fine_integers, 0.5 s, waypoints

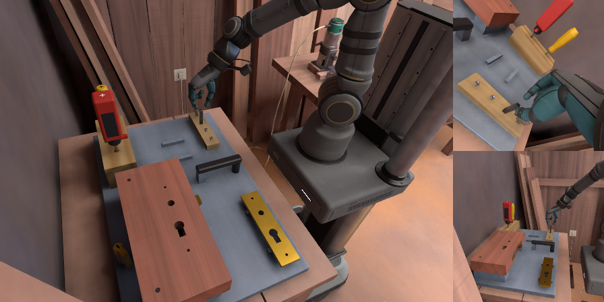R 356 -206 948, 0 0 -100, 100 3 0, 10, tips 13 24 104, 13 55 105, 5 36 63. Base. Camera 590 432 1420, -33 -64 -69, -92 40 7
35573,-20594,94774,-21888,-22477,-26,974,1310,2356,10422,1295,5539,10493,536,3641,6272,0,0,0

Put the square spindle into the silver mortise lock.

35572,-20592,92730,-21850,-22498,-115,998,1300,2260,10448,1260,5497,10492,532,3679,6266,13,-36,-3
